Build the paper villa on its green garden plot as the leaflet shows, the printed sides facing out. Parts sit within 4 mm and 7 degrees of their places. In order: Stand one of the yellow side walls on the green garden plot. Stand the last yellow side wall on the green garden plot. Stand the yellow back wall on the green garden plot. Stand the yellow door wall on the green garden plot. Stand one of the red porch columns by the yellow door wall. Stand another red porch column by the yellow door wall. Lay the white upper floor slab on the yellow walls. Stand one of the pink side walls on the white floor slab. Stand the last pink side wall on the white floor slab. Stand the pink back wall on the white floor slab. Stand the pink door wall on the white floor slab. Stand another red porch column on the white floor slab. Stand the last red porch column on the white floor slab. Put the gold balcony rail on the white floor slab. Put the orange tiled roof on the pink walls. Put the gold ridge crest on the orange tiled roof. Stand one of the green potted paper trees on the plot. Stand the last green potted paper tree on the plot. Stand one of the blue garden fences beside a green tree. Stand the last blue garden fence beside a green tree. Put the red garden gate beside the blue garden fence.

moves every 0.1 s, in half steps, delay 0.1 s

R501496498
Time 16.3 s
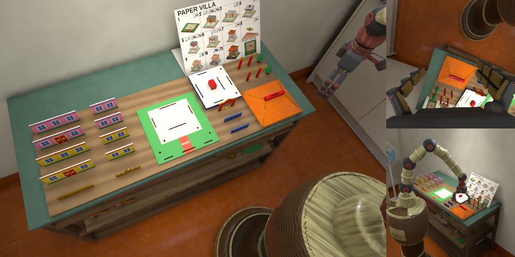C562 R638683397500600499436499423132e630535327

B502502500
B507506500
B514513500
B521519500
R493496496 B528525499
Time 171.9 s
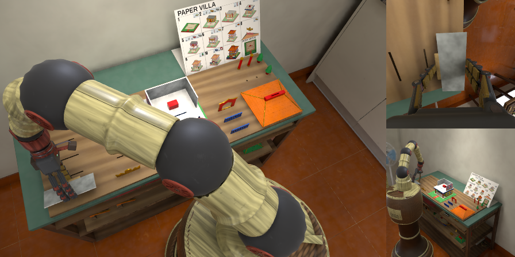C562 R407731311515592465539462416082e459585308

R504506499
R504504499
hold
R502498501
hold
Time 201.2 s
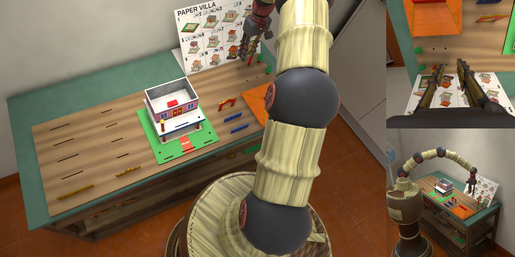C562 R574705454499600498409499458036e562579366

R548552565
R530558552
R511560530
R502554514
R496542501
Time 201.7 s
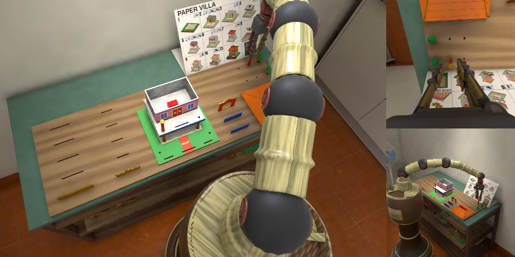C562 R585717469499600498409499458036e568604376

R497528497
R499512496
hold
hold
hold
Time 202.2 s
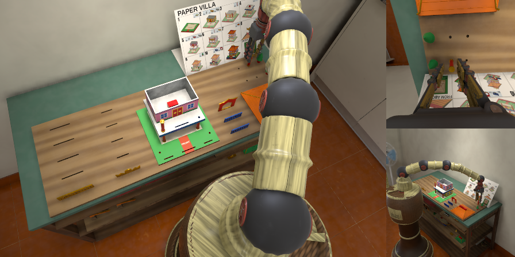C562 R585725470500600499409500458036e568610377

hold
hold
R497494497
R496494495
hold
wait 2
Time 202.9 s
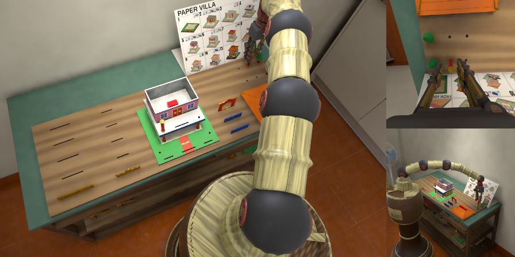C562 R584725470500600499409500458036e568609376

R501496496500500500477
hold
hold
hold
hold
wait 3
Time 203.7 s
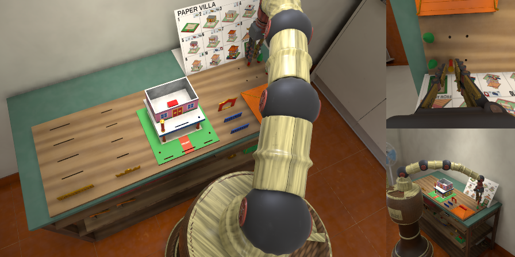C562 R584725470500600499409500458018e568610377

R499494496502500499497
hold
hold
hold
R501498498
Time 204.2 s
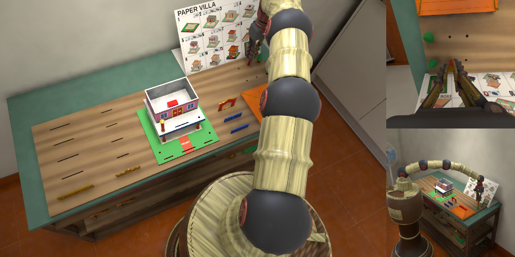C562 R584725470500600500409500458013e568609376

hold
R501496496
hold
hold
R499484496
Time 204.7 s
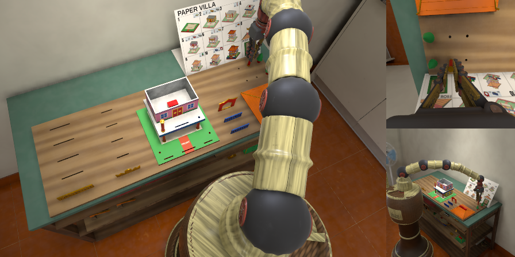C562 R584725470500600500409500458013e568609376

R500474494
R500458487
R498452473
R486444454
R471446431
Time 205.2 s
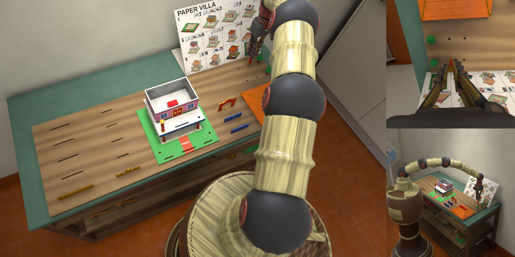C562 R584718467500600500409500458013e568601375

R453450418
R440458409498500501500
R435468407
R436470409
R434472409
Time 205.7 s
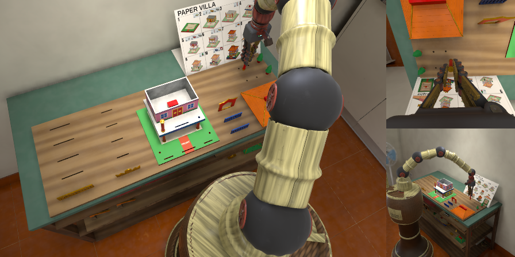C562 R571708447500600501409501458013e562576364

R434470409
R434470409
R436470409
R434470409
R434472409
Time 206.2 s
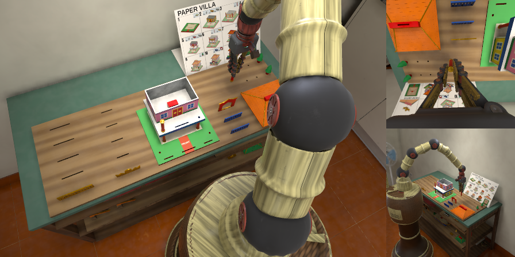C562 R555701424501600501409501458013e553558351

R434470409
R434472409
R436470409
R436470409
R434470409
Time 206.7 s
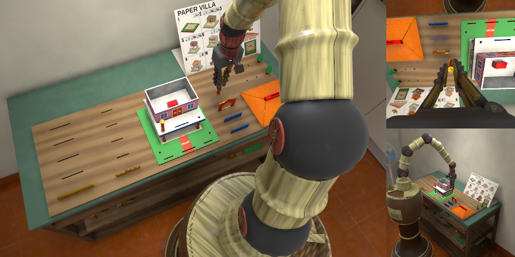C562 R538695402501600500409501458013e544545336

R434474411
R440484418
R447496428
R462516449
R476532468
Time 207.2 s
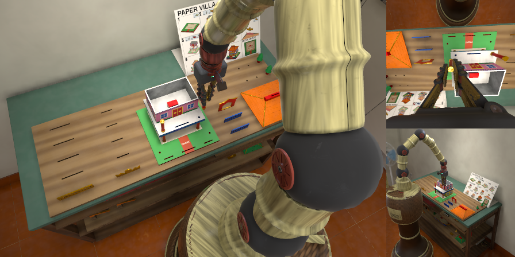C562 R525691383501600501409501458013e537537322

R490534486499500502500
R498526494
R501510498
hold
hold
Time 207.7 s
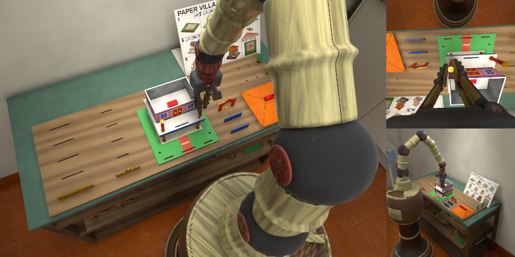C562 R522698379500600500409500458013e535540325

hold
hold
hold
hold
hold
hold
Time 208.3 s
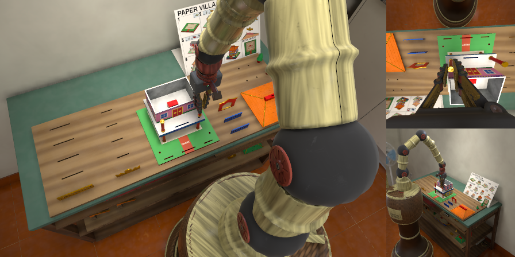C562 R522698379500600500409500458013e535540325

hold
R501498498
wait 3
R499498498
R499500496
R499502496
R499502498
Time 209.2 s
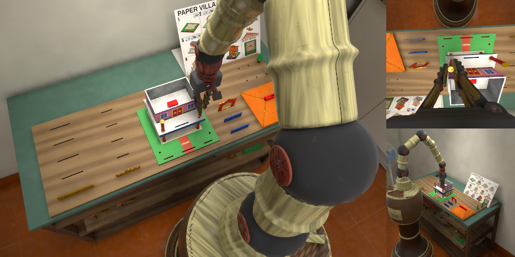C562 R522698379500600500409500458013e535540325

R499504498
R499504498
R499506496
R499506496
R501506496
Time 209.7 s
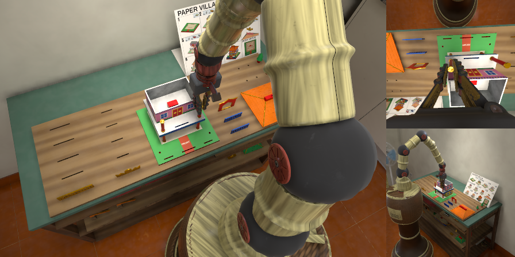C562 R521700379500600500409500458013e535541326

R501506498
hold
hold
hold
hold
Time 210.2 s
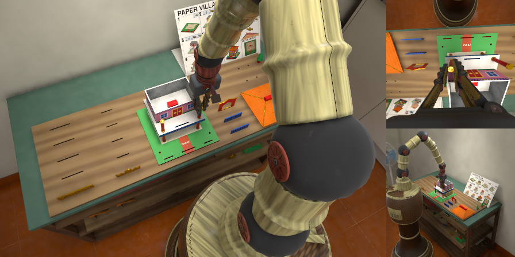C562 R521702379500600500409500458013e534542327

R499496496500500500519
hold
hold
hold
hold
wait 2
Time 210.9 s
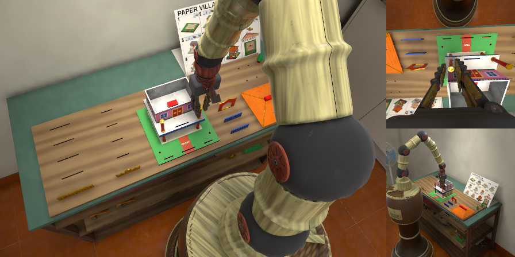C562 R521702379500600499409500458025e534542327

hold
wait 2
R501484498500500500495
R501470498
R502460493
R504460484
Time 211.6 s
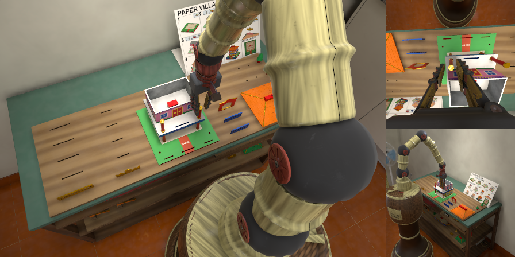C562 R521699379500600499409500458032e535541326

R500464465500502500500
R493468448500504500500
R474478433500508500500
R452490431500514500500
R428506432498522501500
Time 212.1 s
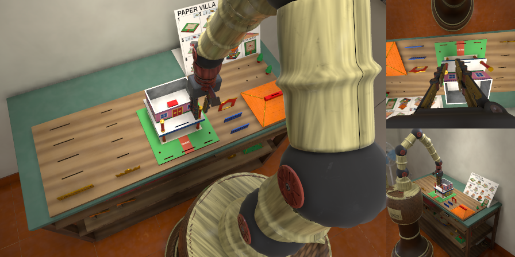C562 R518691368500600500408500462027e535534315

R412516436498530501500e450502494
R407524440498536501500
R408524444499540502500
R413526446499542502500
R413522446499542502500
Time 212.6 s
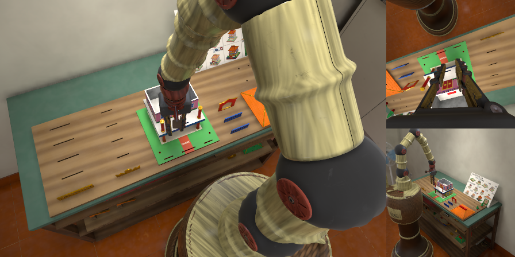C562 R497697353501600500401501489027e524534311

R413524446499542502500
R411524447499542504500
R414524448499542504500
R414522448499542502500
R414524448499542502500
